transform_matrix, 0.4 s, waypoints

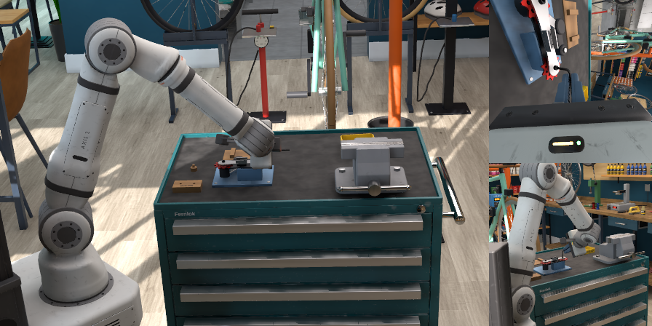R 582 -74 89, 65 57 -50, 37 34 87, 3. Base. Camera -640 -1465 856, 58 71 -40, 75 -66 -6
matrix: -0.666 0.366 0.650 0.582 0.746 0.336 0.575 -0.074 -0.008 0.868 -0.497 0.089; gripper: 0.003
base: 0.000 0.000 0.000

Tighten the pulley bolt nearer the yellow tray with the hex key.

matrix: -0.765 0.318 0.560 0.584 0.644 0.381 0.664 -0.072 -0.002 0.868 -0.496 0.092; gripper: 0.000
